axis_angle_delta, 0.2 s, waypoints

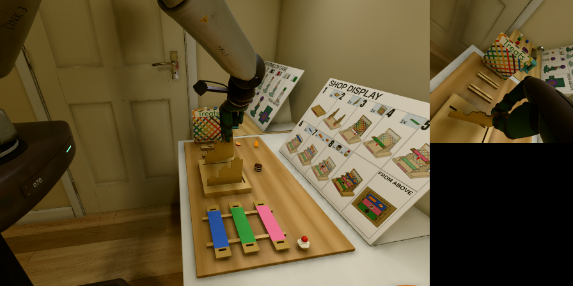R 534 210 118, 0 0 -100, 1 100 0, 0, tips 14 37 125, 23 50 126, 7 54 125, -10 41 62, -22 40 57. Base. Camera 388 -365 392, 17 88 -45, 98 -19 0

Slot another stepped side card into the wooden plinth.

position: 0.0 0.0 -0.1; rotation: 0.03 0.19 -0.98 2.0; thumb: 0.2 0.5 -0.2; index: 0.0 0.2 0.0; middle: 0.0 -0.1 -0.1; ring: 0.0 0.0 0.0; little: 0.0 0.0 0.0
base: 0.0 0.0 0.0
